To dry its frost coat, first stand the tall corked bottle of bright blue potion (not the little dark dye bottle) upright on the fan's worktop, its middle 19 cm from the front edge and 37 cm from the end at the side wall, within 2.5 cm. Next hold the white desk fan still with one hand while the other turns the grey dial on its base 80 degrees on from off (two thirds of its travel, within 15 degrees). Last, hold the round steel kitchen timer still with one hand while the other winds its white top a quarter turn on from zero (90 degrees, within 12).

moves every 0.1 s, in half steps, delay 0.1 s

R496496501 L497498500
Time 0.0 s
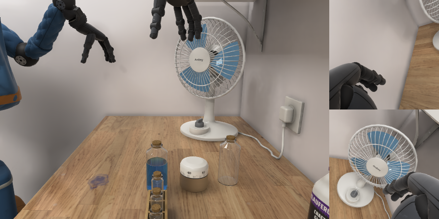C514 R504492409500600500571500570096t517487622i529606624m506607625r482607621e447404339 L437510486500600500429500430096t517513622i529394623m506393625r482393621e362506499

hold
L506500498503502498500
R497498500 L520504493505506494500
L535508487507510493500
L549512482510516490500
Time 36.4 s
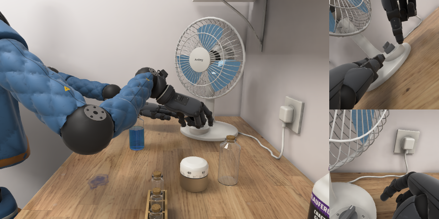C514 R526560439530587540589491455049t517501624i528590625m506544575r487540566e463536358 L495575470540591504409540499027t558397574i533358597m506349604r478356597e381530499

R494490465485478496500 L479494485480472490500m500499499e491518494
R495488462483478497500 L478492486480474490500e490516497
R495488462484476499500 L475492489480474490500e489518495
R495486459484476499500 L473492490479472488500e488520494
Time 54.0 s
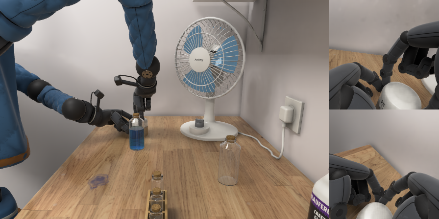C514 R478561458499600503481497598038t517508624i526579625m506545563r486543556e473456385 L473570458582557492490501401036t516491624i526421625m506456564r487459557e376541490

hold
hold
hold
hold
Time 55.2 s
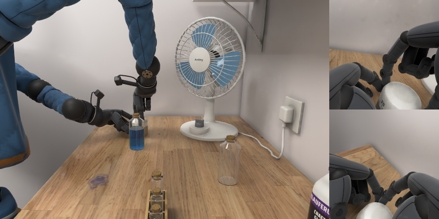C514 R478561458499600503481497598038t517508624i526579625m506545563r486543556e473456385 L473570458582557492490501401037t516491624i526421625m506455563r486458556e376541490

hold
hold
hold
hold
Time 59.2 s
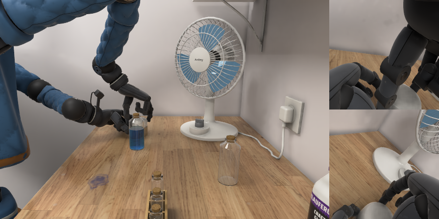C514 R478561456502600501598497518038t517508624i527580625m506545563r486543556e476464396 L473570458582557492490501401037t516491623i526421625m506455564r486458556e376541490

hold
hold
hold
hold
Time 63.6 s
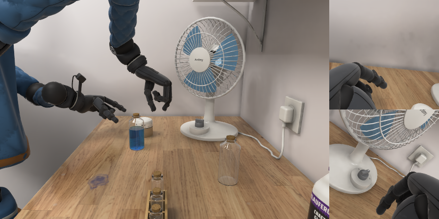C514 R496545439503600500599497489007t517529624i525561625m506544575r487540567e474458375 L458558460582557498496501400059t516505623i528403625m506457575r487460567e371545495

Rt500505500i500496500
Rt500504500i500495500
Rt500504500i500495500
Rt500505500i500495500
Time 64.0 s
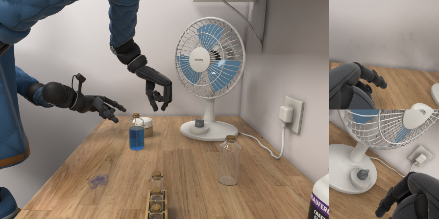C514 R496545439503600500599497489000t517535624i524557625m506544575r487540567e474458374 L458558460582557497496501400059t516505623i528403625m506457575r487460567e371545495

Rt500505500i500495500
Rt500505500
Rt500505498i499494498m500500499r500500499
Rt501511496i499488495m500500497r500500497
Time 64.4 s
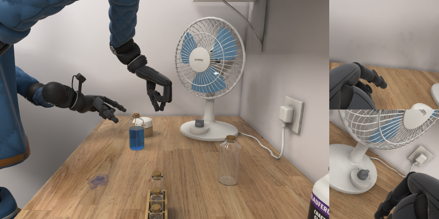C514 R496545439503600500599497489000t517539624i524552625m506544575r487540567e474458374 L458558460582557497496501400059t516505623i528403625m506457575r487460567e371545495

Rt501507498i500493498
Rt501505499i500496499m500500497r500500497
Rm500500497r500500497
Rt501503499i500497499m500500497
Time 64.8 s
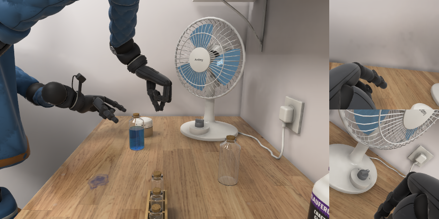C514 R496545439503600500599497489000t516541623i524551625m506544572r487540564e474458374 L458558460582557497496501400059t516505623i528403625m506457575r487460567e371545495

Rt501502499i500498499m500500499r500501500
Ri500499499m500500502r500501502
Rr500500502
Rm500500502
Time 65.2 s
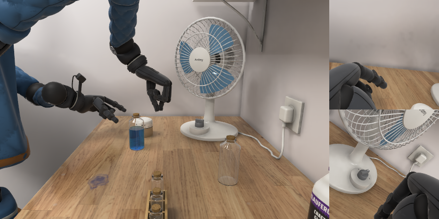C514 R496545439503600500599497489000t516539624i524549624m506544570r487541563e474458374 L458558460582557497496501400059t516505623i528403625m506457575r487460567e371545495

Rm500500501r500500501
Rm500500501r500500501
hold
hold
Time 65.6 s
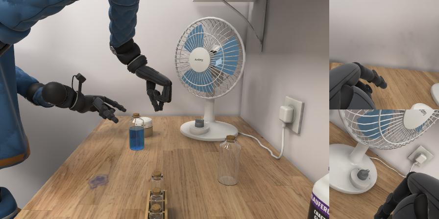C514 R496545439503600500599497489000t516539624i524549624m506544572r487541564e474458374 L458558460582557497496501400059t516505623i528403625m506457575r487460567e371545495

Rt501503499i500501500
hold
hold
Rt501504499
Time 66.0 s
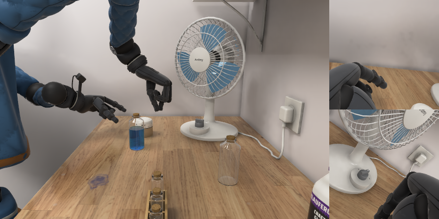C514 R496545439503600500599497489000t515538624i524549624m506544573r487540565e474458374 L458558460582557497496501400059t516505623i528403625m506457575r487460567e371545495

hold
hold
hold
hold
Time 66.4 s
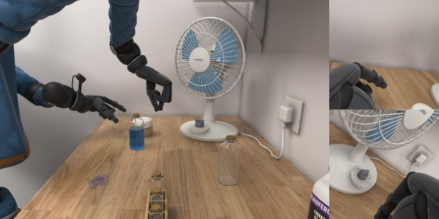C514 R496545439503600500599497489000t515538624i524549624m506544573r487540565e474458374 L458558460582557497496501400059t516505623i528403625m506457575r487460567e371545495

hold
hold
Rt500503499
hold
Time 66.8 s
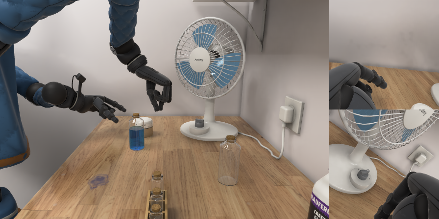C514 R496545439503600500599497489000t515538624i524549624m506544573r487540565e474458374 L458558460582557497496501400059t516505623i528403625m506457575r487460567e371545495

hold
Rt501503499i500502500
hold
hold
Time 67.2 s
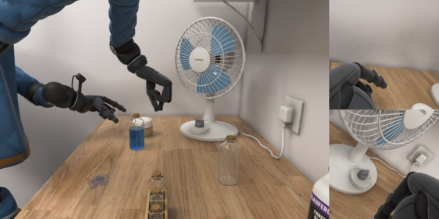C514 R496545439503600500599497489000t515538624i524549624m506544573r487540565e474458374 L458558460582557497496501400059t516505623i528403625m506457575r487460567e371545495

Rt501504499
Ri500501500m500500499r500500499
hold
hold
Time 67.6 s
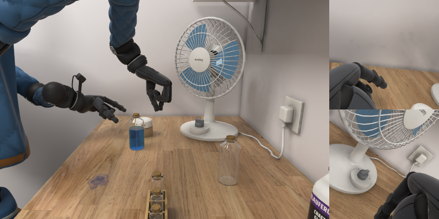C514 R496545439503600500599497489000t515538623i524549624m506544573r487540565e474458374 L458558460582557497496501400059t516505623i528403625m506457575r487460567e371545495

R490498507500496500500t500502499i500503500
R485500513500492500500t500491501i501514503m500500501r500500501
R480502517500490500500t500473501i503530504m500500502r500500502
R478504521500488500500t501464500i504545501m500500503r500500503
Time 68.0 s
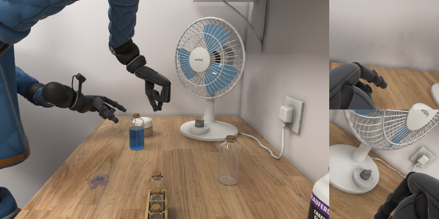C514 R495546441503600500600497492000t515537623i524550625m506544572r487540564e474458375 L458558460582557497496501400059t516505623i528403625m506457575r487460567e371545495

R476504522500486500500t501471499i503533499
R476504522502486499500i502520497
R478504524502486499500i501508497
R476506525500486500500
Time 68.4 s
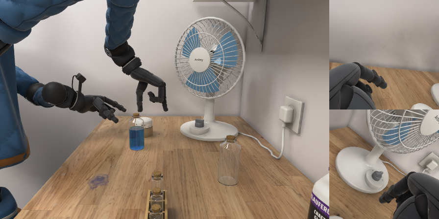C514 R490547445503600501600497501047t516502624i527588628m506544575r487540567e474458379 L458558460582557498496501400059t516505623i528403625m506457575r487460567e371545495

R477506526500486500500t501500500i500502498
R477506526500486500500
R479504525500486500500t501501500i500499499
R480504524500488500500t500501500
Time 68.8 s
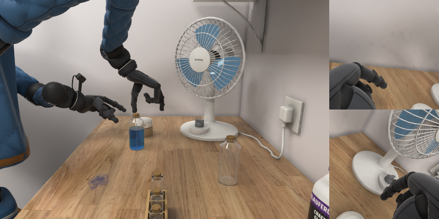C514 R486549451503600501599497512051t517500623i528592626m506544575r487540567e474458384 L458558460582557498496501400059t516505623i528403625m506457575r487460567e371545495

R482502520500490500500
R485500516500492500500
R490498510
hold
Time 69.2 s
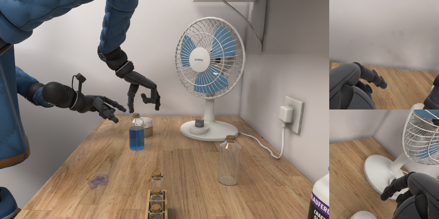C514 R483550455503600501598497520050t517501623i528591625m506544575r487540567e474458388 L458558460582557498496501400059t516505623i528403625m506457575r487460567e371545495

R497498500
hold
hold
hold
